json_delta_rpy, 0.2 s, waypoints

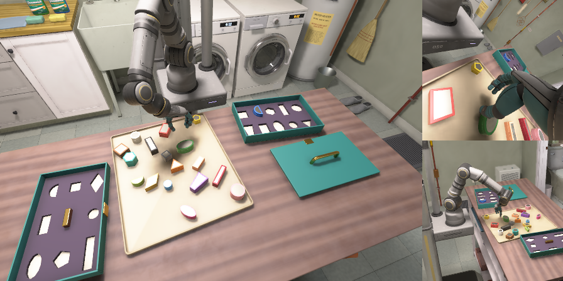R 370 -77 931, 1 1 -100, -15 99 1, 37, tips 12 15 104, 20 64 105, 6 64 105. Base. Camera 905 -142 1478, -61 21 -76, 31 95 2

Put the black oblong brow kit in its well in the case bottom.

{"arm": {"position": {"x": 8.0, "y": -68.5, "z": -7.2}, "rotation": {"roll": -0.4, "pitch": 0.3, "yaw": 3.0}, "thumb": {"thumb_x": 0.1, "thumb_y": -0.2, "thumb_z": 0.0}, "index": {"index_x": 0.0, "index_y": 0.1, "index_z": 0.0}, "middle": {"middle_x": 0.0, "middle_y": 0.1, "middle_z": 0.0}}, "base": {"forward": -0.1, "left": 0.0, "turn_left": 0.0}}
